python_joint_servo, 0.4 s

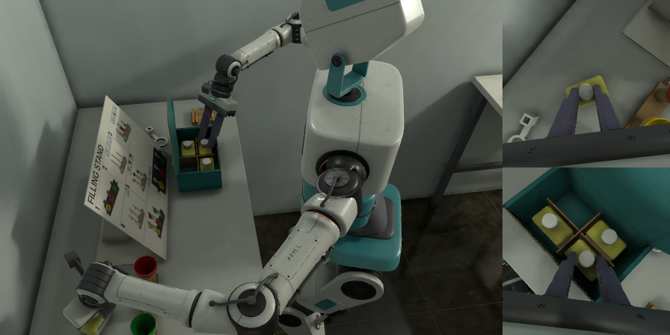R joints 84 56 -92 112 -94 59 -3, 480 -153 66, 23 38 -90, 86 -52 0, 36. L joints 77 70 -80 75 -86 64 -21, 569 480 65, 37 -16 -91, -40 -92 0, 27. Torso joints 321. Base. Camera 101 872 1041, 15 -68 -71, -98 -22 0
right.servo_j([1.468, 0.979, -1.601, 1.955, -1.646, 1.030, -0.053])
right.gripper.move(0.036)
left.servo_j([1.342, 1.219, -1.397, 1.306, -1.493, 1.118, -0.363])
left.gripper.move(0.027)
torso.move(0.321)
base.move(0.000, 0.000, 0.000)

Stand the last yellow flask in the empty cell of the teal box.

right.servo_j([1.558, 0.957, -1.532, 1.888, -1.484, 1.187, -0.209])
right.gripper.move(0.026)
left.servo_j([1.439, 1.239, -1.356, 1.408, -1.541, 1.245, -0.222])
left.gripper.move(0.021)
